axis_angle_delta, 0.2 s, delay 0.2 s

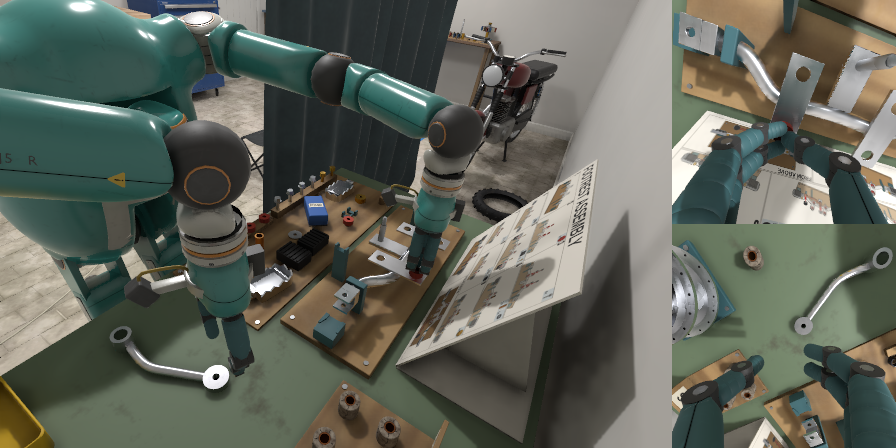R 519 -173 969, 0 1 -100, -90 44 0, 43, tips 0 -31 146, 12 29 146, -12 29 147. L 638 147 942, 1 0 -100, -26 97 -1, 0, tips 0 6 143, 12 -5 144, -12 -5 144. Base. Camera 747 -351 1346, -40 71 -57, 83 54 9

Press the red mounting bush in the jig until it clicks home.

right position: 0.1 0.0 0.0; gripper: 4.3; thumb: 0.0 0.0 0.0; index: 0.0 0.0 0.0; middle: 0.0 0.0 0.0
left position: 0.1 0.1 -1.8; rotation: 0.24 0.97 -0.07 0.4; gripper: 1.2; thumb: 0.0 0.9 0.4; index: 0.0 -1.0 0.4; middle: 0.0 -0.8 0.4
base: 0.0 0.0 0.0
